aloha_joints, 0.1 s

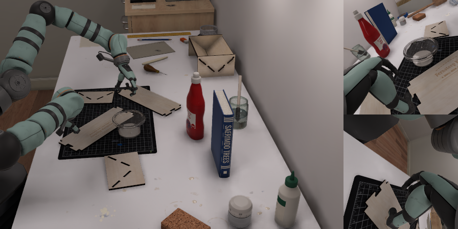R joints 116 8 -79 82 -65 61 74, 300 255 86, 11 41 -90, -97 24 0, 31, tips 13 10 95, 13 70 95, 6 36 62. L joints 46 132 -75 97 -15 60 95, 358 545 86, -8 -31 -95, -97 25 0, 30, tips 13 -10 92, 13 -69 94, 5 -36 62. Torso joints 151. Camera 1061 -693 847, -33 79 -52, 93 37 -1
[0.803, 2.306, -1.308, 1.685, -0.268, 1.053, 1.663, 0.37, 0.013, -0.010, 0.092, 0.013, -0.069, 0.094, 0.005, -0.036, 0.062, 2.024, 0.135, -1.373, 1.435, -1.141, 1.066, 1.294, 0.38, 0.013, 0.010, 0.095, 0.013, 0.070, 0.095, 0.006, 0.036, 0.062, 0.151]

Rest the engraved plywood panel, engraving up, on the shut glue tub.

[0.823, 2.332, -1.375, 1.763, -0.219, 0.923, 1.605, 0.38, 0.013, -0.010, 0.092, 0.013, -0.069, 0.092, 0.005, -0.037, 0.062, 2.018, 0.087, -1.407, 1.367, -1.135, 1.112, 1.268, 0.36, 0.013, 0.010, 0.090, 0.013, 0.068, 0.091, 0.006, 0.036, 0.063, 0.151]
